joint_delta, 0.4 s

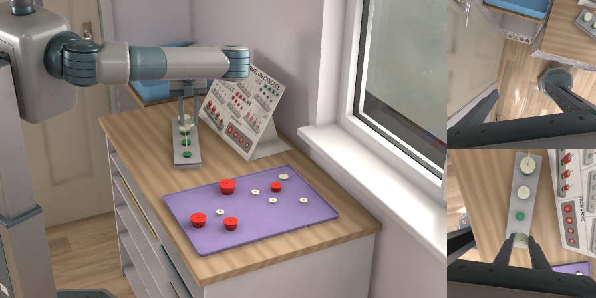R joints 82 33 -102 108 -102 76 28, 552 -134 145, 0 0 -100, 75 -66 0, 38. L joints 24 101 -8 118 106 -100 26, 385 546 435, 0 0 -100, 0 -100 0, 128. Torso joints 883. Base. Camera -868 -1659 1238, 63 60 -50, 69 -73 -1

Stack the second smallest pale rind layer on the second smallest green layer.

R493455507463500500508494 L500500500501501500501500 B500500500
